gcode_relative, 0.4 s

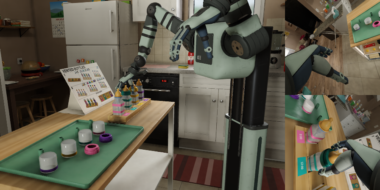R 392 -412 130, -1 0 -100, 99 11 -1, 72, tips 13 -3 104, 20 82 106, 6 82 105, -8 34 55. L 386 407 396, 0 0 -100, -100 0 0, 81, tips 13 10 103, 18 -89 104, 3 -90 105, -11 -90 102. Base. Camera 667 977 442, -25 -94 -23, -96 26 -1

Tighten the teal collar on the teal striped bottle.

T1 G91 G1 X0.4 Y-0.5 Z1.8 A-0.1 B0.2 C44.7 S72.0
T2 G91 G1 X0.4 Y0.1 Z-0.2
